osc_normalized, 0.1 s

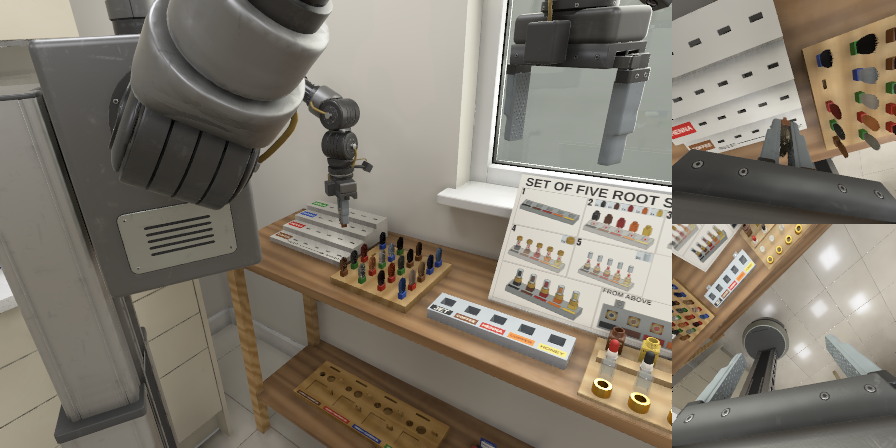R 430 -324 472, 0 0 -100, 0 -100 0, 110. L 463 354 117, 0 0 -100, -8 -100 0, 11. Base. Camera 54 -639 584, 33 85 -41, 92 -38 -6

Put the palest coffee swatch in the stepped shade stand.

[0.000, 0.000, 0.000, 0.000, 0.000, 0.000, -1.00, -0.080, 0.100, 0.001, -0.001, 0.000, -0.158, 1.00, 0.000, 0.000, 0.000]
